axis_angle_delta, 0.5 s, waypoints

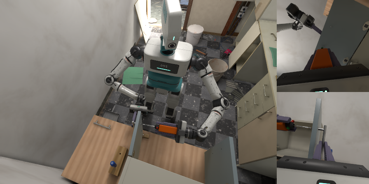R 568 -88 259, 95 14 27, 14 -99 0, 11. L 558 67 324, 12 -99 0, 86 10 -50, 42. Base. Camera 877 104 1187, -51 -23 -83, -32 94 -6

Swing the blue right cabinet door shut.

right position: -0.7 2.3 -0.2; rotation: -0.03 0.17 0.99 4.3; gripper: 0.0
left position: -0.5 -1.9 0.2; rotation: -0.26 -0.09 -0.96 1.1; gripper: 3.2
base: 0.0 0.0 0.0
